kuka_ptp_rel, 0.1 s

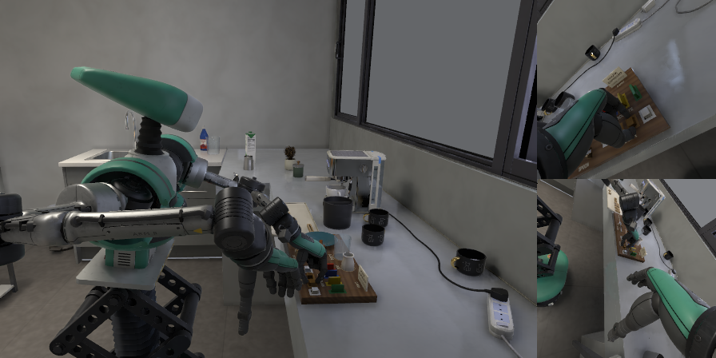R joints 70 116 -57 113 136 -74 -63, 330 -423 1041, 0 0 -100, 51 86 0, 96, tips 15 -12 123, 21 106 124, 4 106 125, -13 107 122, -28 104 102. L joints 74 12 -79 100 30 -93 79, 485 -84 886, 1 0 -100, -100 1 -1, 10, tips 15 -29 124, 16 -64 125, 6 -44 65, -10 -41 58, -22 -41 52. Torso joints 235. Base. Camera 306 -933 1395, 6 97 -25, 100 -6 1

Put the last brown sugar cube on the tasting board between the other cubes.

L: PTP_REL {A1 1.14, A2 0.98, A3 1.29, A4 1.50, A5 1.54, A6 -1.33, A7 -0.63}
L: GRIP(10.6)
L: SET_index({index_x 0.1, index_y -1.0, index_z 0.0})
L: SET_middle({middle_x 0.1, middle_y 1.0, middle_z 2.2})
L: SET_ring({ring_x 0.0, ring_y 1.0, ring_z 1.5})
L: SET_little({little_x -0.3, little_y 1.0, little_z 1.1})
